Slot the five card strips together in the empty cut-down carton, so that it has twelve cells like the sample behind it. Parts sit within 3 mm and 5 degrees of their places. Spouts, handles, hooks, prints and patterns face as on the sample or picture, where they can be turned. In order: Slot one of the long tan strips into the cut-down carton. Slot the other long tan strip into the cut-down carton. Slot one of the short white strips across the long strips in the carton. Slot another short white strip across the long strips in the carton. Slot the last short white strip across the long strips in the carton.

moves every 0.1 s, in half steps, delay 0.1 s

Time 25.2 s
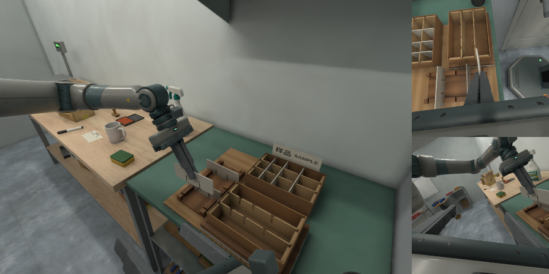C531 R471584304428513569562556554128e470621205 L486604364541587472443500418002e377550408

L564496467500450500500
L564500465500450498500
L562500467500450498500
L562500467502450498500
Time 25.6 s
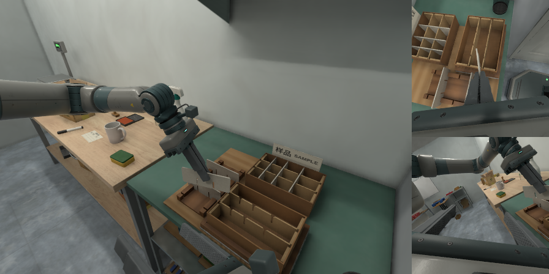C531 R471584304428513569562556554128e470622205 L497603359546587484467500406002e389553405

L562500467502450498500
L562500467500450500500
L559502469500450500500
L559500469500450500500
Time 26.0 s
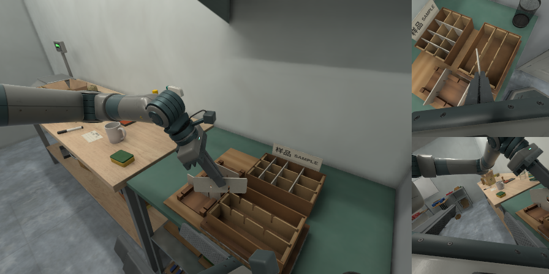C531 R471584304428513569562556554128e470622205 L507603354549587498496500400002e403559399

L558500466502450498500
L557500468502450498500
L558500466502450498500
L557498468500450498500e593508431
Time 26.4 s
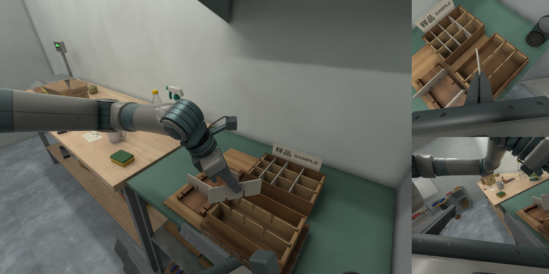C531 R471584304428513569562556554128e470622205 L518604349548587513525500403002e419563390

L556498466500450498500e595488435
L555498468500452498500e594464441
L553500468500452500500e596446444
L553502470500452500500e592444439
